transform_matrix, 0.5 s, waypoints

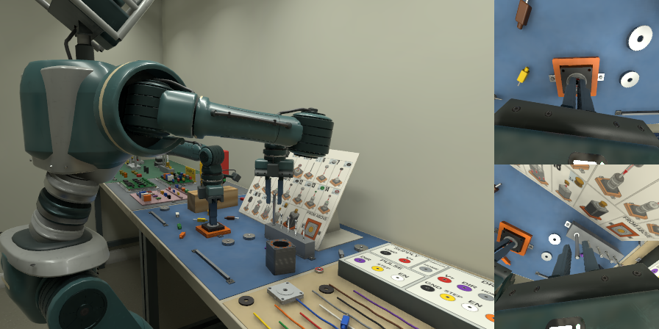R 467 -202 122, -1 -1 -100, 50 -86 1, 22. L 379 -27 37, 1 -1 -100, -50 -87 0, 5. Base. Camera -302 -791 386, 73 66 -16, 67 -74 1
right matrix: 0.863 0.504 -0.010 0.467 0.504 -0.864 -0.014 -0.202 -0.016 0.007 -1.000 0.122; gripper: 0.022
left matrix: 0.866 -0.500 0.007 0.379 -0.500 -0.866 -0.005 -0.027 0.008 0.001 -1.000 0.037; gripper: 0.005
base: 0.000 0.000 0.000

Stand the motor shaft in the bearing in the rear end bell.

right matrix: 0.856 0.517 -0.011 0.469 0.517 -0.856 -0.011 -0.202 -0.015 0.003 -1.000 0.121; gripper: 0.002
left matrix: 0.869 -0.495 0.010 0.380 -0.495 -0.869 -0.003 -0.028 0.011 -0.002 -1.000 0.025; gripper: 0.008
